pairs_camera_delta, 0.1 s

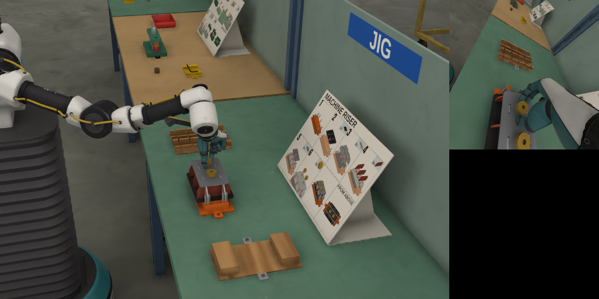R -54 33 1663, -2 86 50, 19 -49 85, 31, tips 15 24 124, 24 70 125, 6 70 125, -10 41 66, -21 39 59. Base. Camera 960, 1 -87 -50

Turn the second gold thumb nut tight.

position x=+0 y=-1 z=+0 rotation rx=-0.2 ry=-3.2 rz=-2.3 grip=-1 thumb thumb_x=+0 thumb_y=+0 thumb_z=+0 index index_x=+0 index_y=+1 index_z=+0 middle middle_x=+0 middle_y=+0 middle_z=+0 ring ring_x=+0 ring_y=+0 ring_z=+0 little little_x=+0 little_y=+0 little_z=+0 | base forward=+0 left=+0 turn_left=+0.0
